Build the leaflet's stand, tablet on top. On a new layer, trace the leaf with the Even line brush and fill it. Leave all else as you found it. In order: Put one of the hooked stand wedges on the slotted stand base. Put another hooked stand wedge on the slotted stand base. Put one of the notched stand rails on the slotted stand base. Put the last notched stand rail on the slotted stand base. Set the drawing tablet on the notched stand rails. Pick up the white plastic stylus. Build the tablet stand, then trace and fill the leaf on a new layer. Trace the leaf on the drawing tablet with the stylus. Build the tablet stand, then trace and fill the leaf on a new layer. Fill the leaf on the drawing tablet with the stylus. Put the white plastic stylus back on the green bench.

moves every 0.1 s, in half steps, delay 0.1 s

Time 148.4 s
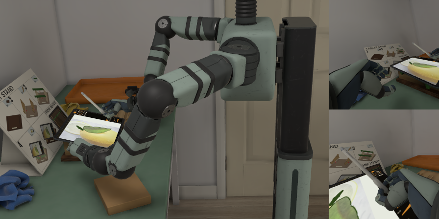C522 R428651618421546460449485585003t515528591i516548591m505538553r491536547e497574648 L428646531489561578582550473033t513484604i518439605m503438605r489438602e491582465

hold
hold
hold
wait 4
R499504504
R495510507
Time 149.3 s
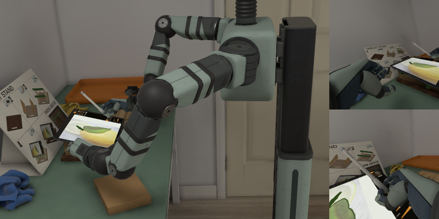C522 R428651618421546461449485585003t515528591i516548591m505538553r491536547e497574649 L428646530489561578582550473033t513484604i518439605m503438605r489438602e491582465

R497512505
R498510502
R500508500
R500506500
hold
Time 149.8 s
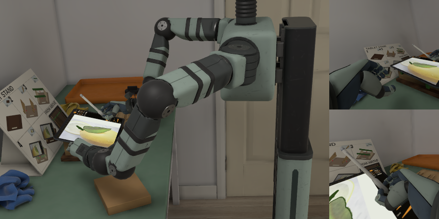C522 R426654619421546460449485585003t515528591i516548591m505538553r491536547e496575647 L428646530489561578582550473033t513484604i518439605m503438605r489438602e491582465

hold
R505494503
R507488503
R507484503
R504486499
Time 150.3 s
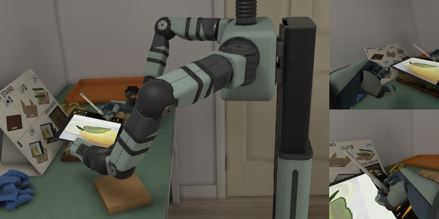C522 R427653619421546461449485585003t515528591i516548591m505538553r491536547e497575648 L428646530489561578582550473033t513484604i518439605m503438605r489438602e491582465

R496488482
R488490462t500507496i501494497
R476490435
R468488413
R463486401
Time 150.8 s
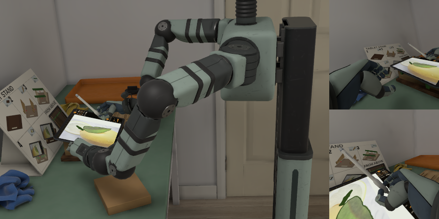C522 R423650609421546460449485585003t515528590i515548591m505538553r491536547e496578647 L428646530489561578582550473033t513484604i518439605m503438605r489438602e491582465

R466486405
R473496428
R482506455
R492510479
R497508496
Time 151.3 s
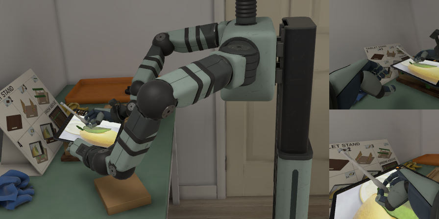C522 R415650590421546461449485585003t515528590i515548591m505538553r491536547e494588637 L428646530489561578582550473033t513484604i518439605m503438605r489438602e491582465

R498506502
R498506502
R500504500
R502500500
R506494501
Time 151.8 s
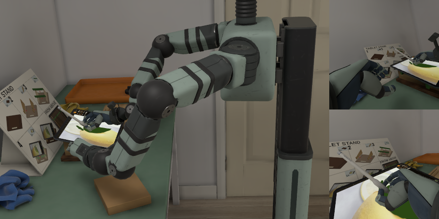C522 R414651590421546460449485585003t515528590i515548591m505538553r491536547e493590634 L428646530489561578582550473033t513484604i518439605m503438605r489438602e491582465

R509488502
R507484503
R507482503
R507480503
R507478503
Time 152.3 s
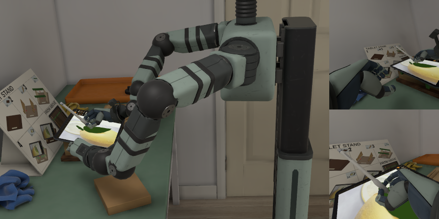C522 R416649590421546461449485585003t515528590i515548591m505538553r491536547e494588636 L428646530489561578582550473033t513484604i518439605m503438605r489438602e491582465

R506484501
R504492501
hold
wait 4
R503500504
hold
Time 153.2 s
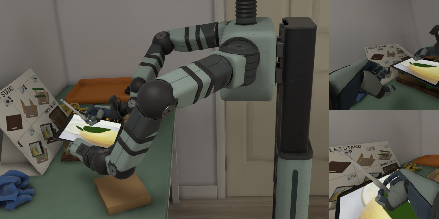C522 R416646590421546460449485585003t515528590i515548591m505538553r491536547e494587638 L428646530489561578582550473033t513484604i518439605m503438605r489438602e491582465

hold
hold
R505482505 L511486494
R511468512504498497500 L519474484
R530468535511492494500 L525462474500500502500
